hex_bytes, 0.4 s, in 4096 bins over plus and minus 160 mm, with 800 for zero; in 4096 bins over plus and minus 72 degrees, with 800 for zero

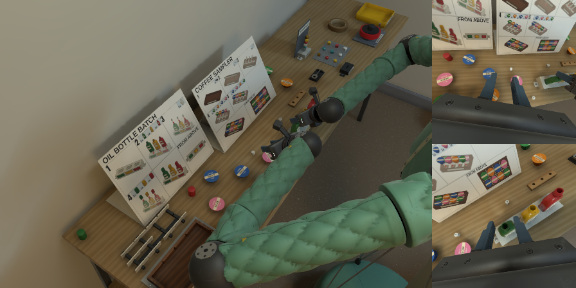R 313 1148 1132, -36 74 56, 84 0 54, 40. L 175 1066 916, -43 69 58, 81 0 59, 32. Base. Camera 1270, -1 75 66, 100 1 0

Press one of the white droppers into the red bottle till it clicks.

92683E93D8546D8791B4C7FE7FC7FE800800800B66800800800
